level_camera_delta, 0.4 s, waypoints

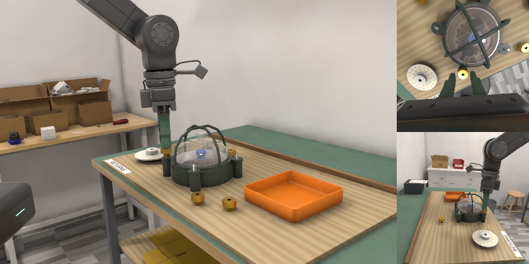R -83 207 769, 0 100 0, 18 0 -98, 31. Camera 298, -1 24 97, 100 5 0

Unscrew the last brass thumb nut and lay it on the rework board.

R500512500500580500469
